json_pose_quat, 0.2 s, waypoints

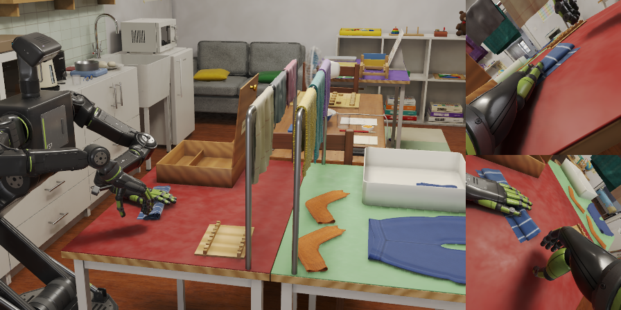R 471 -226 834, 0 0 -100, 76 65 0, 50, tips 15 14 125, 21 79 126, 4 80 125, -12 80 122, -27 82 109. L 453 -43 731, 48 -10 -87, -87 11 -49, 28, tips 55 -105 73, 27 -143 97, 4 -153 102, -18 -145 98, -40 -123 85. Base. Camera 1137 -1747 1527, -22 93 -30, 97 22 -1
{"right": {"position": [0.471, -0.226, 0.834], "rotation": [0.002, -0.421, -0.907, 0.000], "gripper": 0.050, "thumb": [0.015, 0.014, 0.125], "index": [0.021, 0.079, 0.126], "middle": [0.004, 0.080, 0.125], "ring": [-0.012, 0.080, 0.122], "little": [-0.027, 0.082, 0.109]}, "left": {"position": [0.453, -0.043, 0.731], "rotation": [0.154, -0.637, 0.728, -0.200], "gripper": 0.028, "thumb": [0.055, -0.105, 0.073], "index": [0.027, -0.143, 0.097], "middle": [0.004, -0.153, 0.102], "ring": [-0.018, -0.145, 0.098], "little": [-0.040, -0.123, 0.085]}, "base": [0.000, 0.000, 0.000]}

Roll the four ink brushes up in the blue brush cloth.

{"right": {"position": [0.471, -0.225, 0.834], "rotation": [0.002, -0.424, -0.906, 0.000], "ring": [-0.013, 0.081, 0.121], "little": [-0.027, 0.083, 0.109]}, "left": {"position": [0.441, -0.045, 0.729], "rotation": [0.155, -0.638, 0.728, -0.198], "gripper": 0.030, "thumb": [0.056, -0.104, 0.074], "index": [0.027, -0.143, 0.096], "middle": [0.004, -0.152, 0.102], "little": [-0.039, -0.122, 0.086]}}
